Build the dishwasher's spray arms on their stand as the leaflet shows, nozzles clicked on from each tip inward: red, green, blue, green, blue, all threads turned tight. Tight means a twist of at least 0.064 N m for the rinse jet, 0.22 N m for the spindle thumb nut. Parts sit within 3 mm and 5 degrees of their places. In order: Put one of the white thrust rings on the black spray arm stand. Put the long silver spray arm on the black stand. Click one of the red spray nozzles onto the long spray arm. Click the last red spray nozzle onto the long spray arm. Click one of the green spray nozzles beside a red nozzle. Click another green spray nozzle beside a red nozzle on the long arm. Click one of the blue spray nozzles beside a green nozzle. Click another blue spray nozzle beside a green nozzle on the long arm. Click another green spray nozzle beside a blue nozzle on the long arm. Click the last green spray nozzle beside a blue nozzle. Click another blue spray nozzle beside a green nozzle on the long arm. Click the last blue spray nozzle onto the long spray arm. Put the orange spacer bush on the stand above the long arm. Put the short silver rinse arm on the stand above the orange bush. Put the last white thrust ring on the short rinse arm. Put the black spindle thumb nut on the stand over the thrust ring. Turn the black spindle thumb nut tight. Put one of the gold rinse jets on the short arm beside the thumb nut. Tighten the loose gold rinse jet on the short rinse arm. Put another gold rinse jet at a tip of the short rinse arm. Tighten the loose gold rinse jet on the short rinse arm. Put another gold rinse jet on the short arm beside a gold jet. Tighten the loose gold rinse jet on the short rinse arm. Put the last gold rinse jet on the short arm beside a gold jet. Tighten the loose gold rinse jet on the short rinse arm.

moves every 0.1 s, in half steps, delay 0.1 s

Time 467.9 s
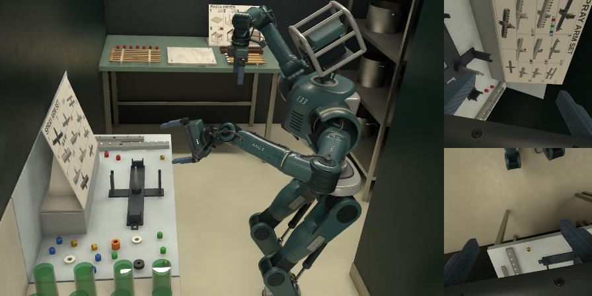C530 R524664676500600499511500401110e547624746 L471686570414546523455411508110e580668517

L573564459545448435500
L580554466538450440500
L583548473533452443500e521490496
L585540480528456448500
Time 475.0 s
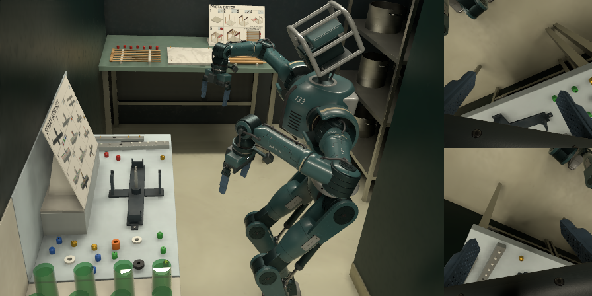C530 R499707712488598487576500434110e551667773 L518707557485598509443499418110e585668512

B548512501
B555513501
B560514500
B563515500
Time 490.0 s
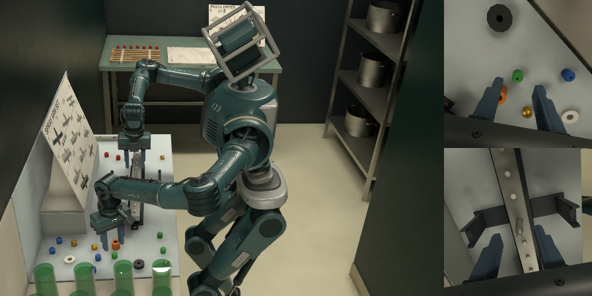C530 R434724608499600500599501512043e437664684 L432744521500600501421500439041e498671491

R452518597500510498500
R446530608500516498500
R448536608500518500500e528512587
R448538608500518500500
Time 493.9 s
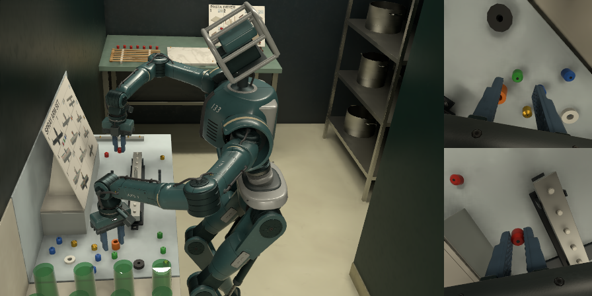C530 R415730637500600500599500487017e441667704 L432743521500600500421500439041e498671491

R536468389
R537474387e479482400
R539480385
R539488385
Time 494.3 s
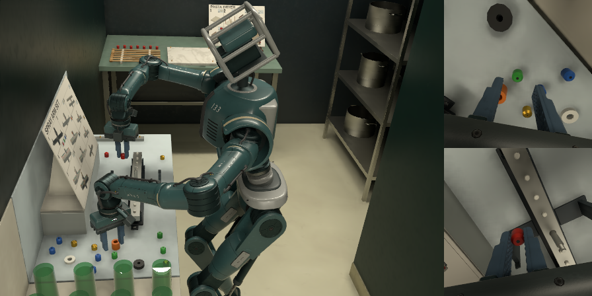C530 R423723613500600500599500487017e436664683 L432743521500600500421500439041e498672491

R539494385
R539500385e509496392
R539506385500500502500
R537514385
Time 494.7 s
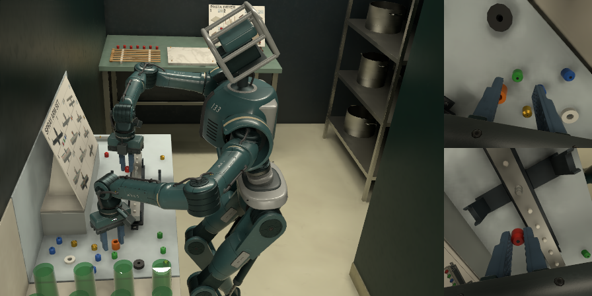C530 R432722588501600500599500487017e438664658 L432743521500600500421500439041e498672491

R537522385
R534528399
R528532420
R516528450
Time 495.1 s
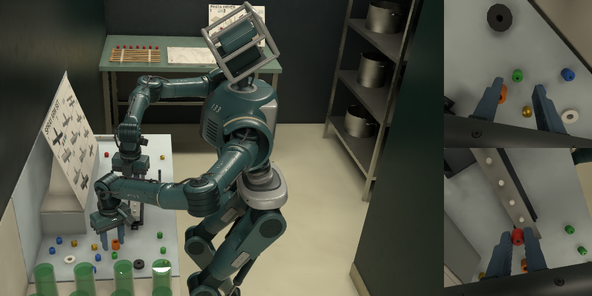C530 R440727564500600501599500487017e446669636 L432743521500600500421500439041e498672490

R504514478
hold
hold
hold
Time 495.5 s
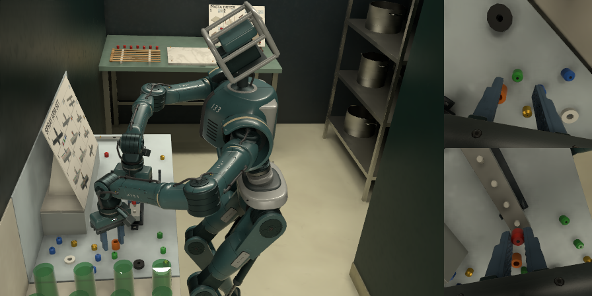C530 R441730560500600500599500487017e448670634 L432743521500600500421500439041e498672491

R498516502e500500500
R498530502
R500534502
R500532500
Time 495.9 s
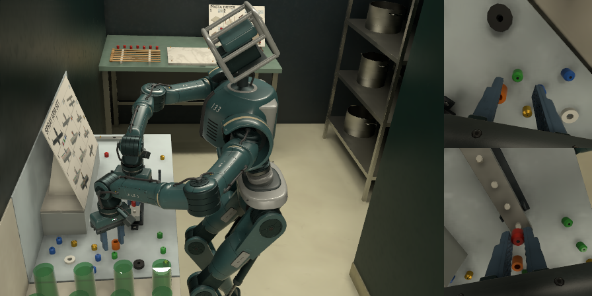C530 R441734560500600500599500487017e448672634 L432743521500600501421500439041e498671490

R500526500
R500518500
R500516500
R500518500
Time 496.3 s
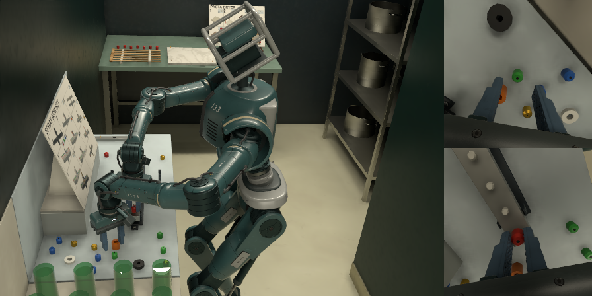C530 R441739560500600500599500487017e448675633 L432743521500600501421500439041e498671491

R500518500
R500524500
R500524500
hold
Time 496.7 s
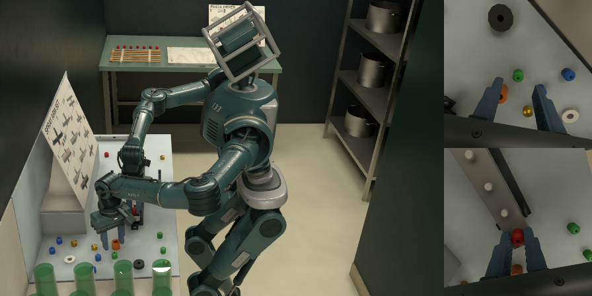C530 R441740560500600500599500487017e448675633 L432743521500600500421500439041e498671491

hold
hold
R500508500
R500498500
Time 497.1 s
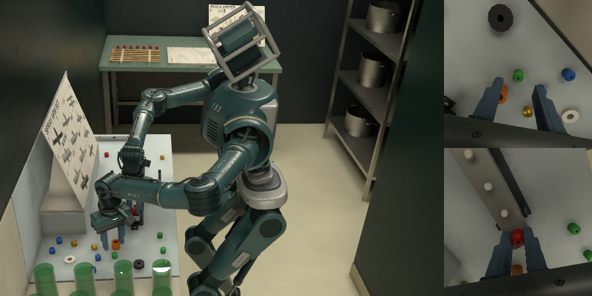C530 R441740560499600500599501487017e448676633 L432743521500600500421500439041e498672491

R500496500
hold
hold
hold
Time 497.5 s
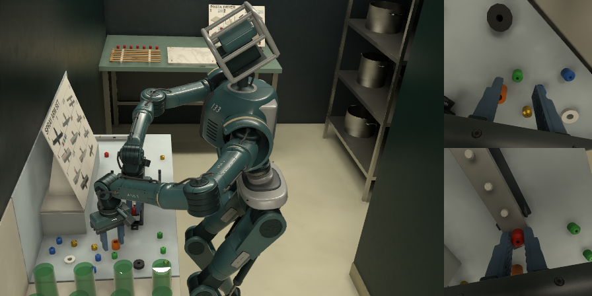C530 R441740560500600500599500487017e448675634 L432743521500600501421500439041e498672490

R500498500500500500514 L500500500498500500490
hold
hold
hold
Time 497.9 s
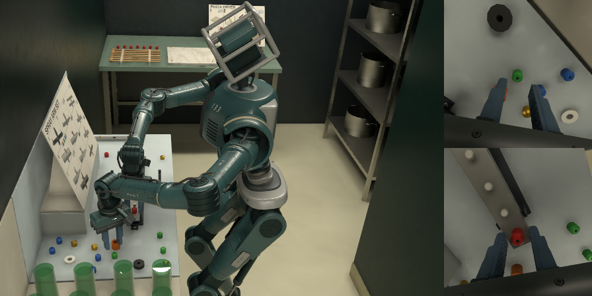C530 R441740560500600500599500487031e448675634 L432743521500600500421500439031e498671491

R500496500 L500504500
R502478502 L502522500
R502458513 L502542500
R502448543e475460546 L500550500
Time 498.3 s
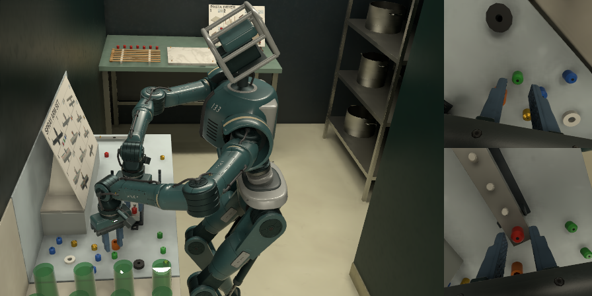C530 R441735561500600500599500487031e447673635 L432748521500600500421500439031e497673491

R501450576 L500544500
R498456602500502500500 L502526502
R493462617500504498500
R484472621e472474621
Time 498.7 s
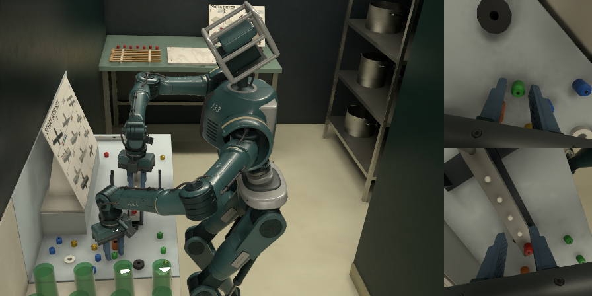C530 R441725581499600499599501485031e439665656 L432754521500600500421500439031e496675491

R476480622502504498500
R470488622502504498500
R462492621500504498500
R456500620500506500500
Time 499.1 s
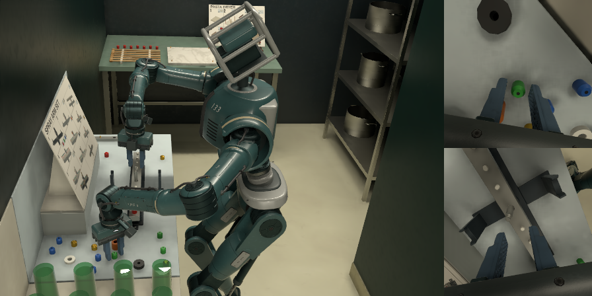C530 R434722607500600499598500483031e436663682 L432754521500600500421500439031e496675491

R451506617502506500500e518502605
R445512614502504498500e524504596
R442516609502504498500e527512589
R438524606502506498500e528516575
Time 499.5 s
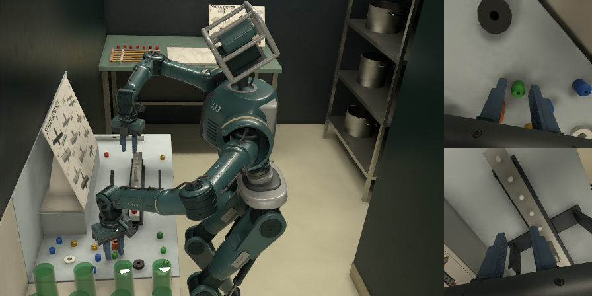C530 R423724632500600500598500479031e441664705 L432754521500600500421500439031e496675491

R433528601500506500500e530518567
R430534596500504500500e528520556
R427540594e521520539
R424548587502504500500 Le500496500
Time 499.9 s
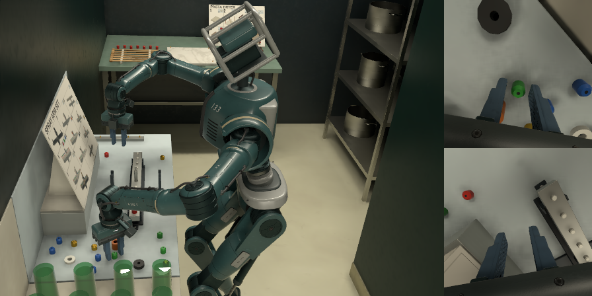C530 R408731654501600500597499476031e447669717 L432754521500600500421500439031e496675491

R428554578
R441556560500502502500 L498500500
R459554541
R478532518
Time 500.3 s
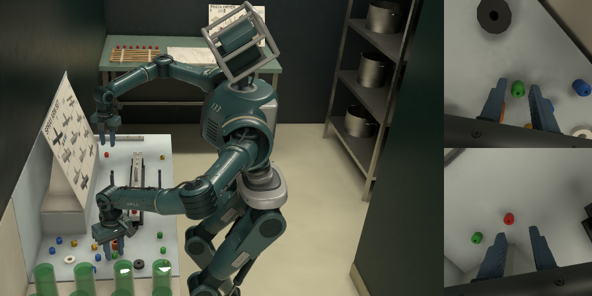C530 R395743668500600500597500474031e448674718 L432754521500600500421500439031e496675491

R493510503
hold
R500500500
R500504500
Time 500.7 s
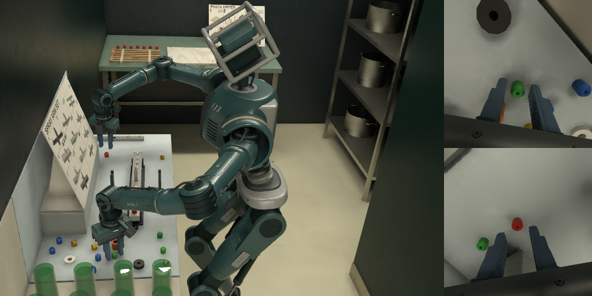C530 R394744668500600500597500474031e448675718 L432754521500600500421500439031e496675491

R500522500
R500542500
R498546500
R500540500
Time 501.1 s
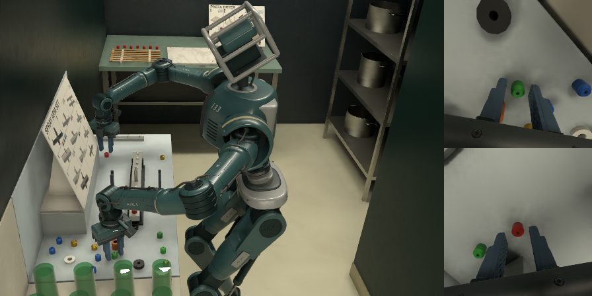C530 R394751669500600500597500474031e447678717 L432754521500600500421500439031e496675491

R500522500
R500508500
hold
hold
R500500500500500500469
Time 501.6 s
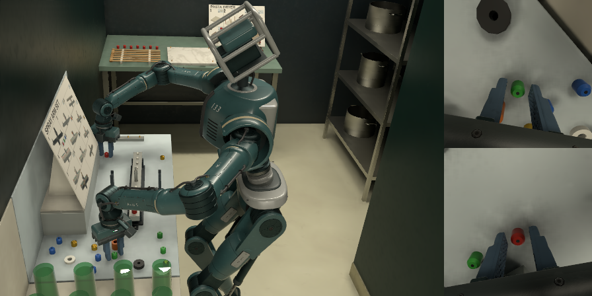C530 R394754669500600500597500474031e447680717 L432754521500600500421500439031e496675491

hold
hold
hold
R502496500
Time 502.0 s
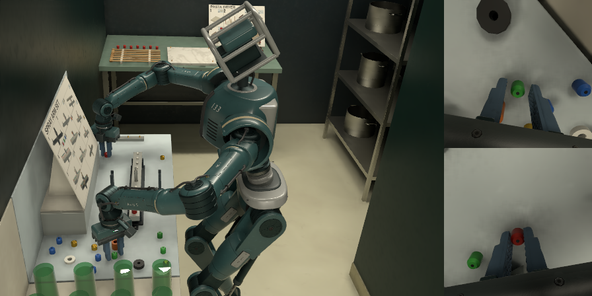C530 R394754669500600500597500474017e447680717 L432754521500600500421500439031e496675491

R509476496
R520454490
R545440478
R569436469e514466523
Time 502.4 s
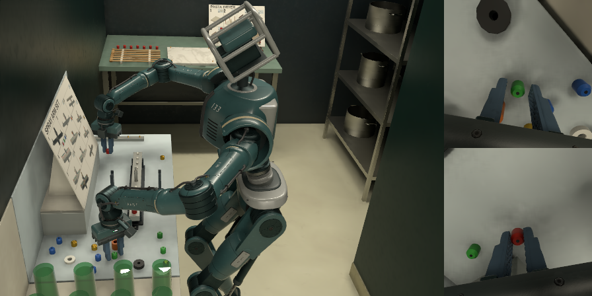C530 R399746666499600500597501474016e449676720 L432754521500600500421500439031e496675491

R583438461e515466519
R587444460e511472514
R590452459
R585456460
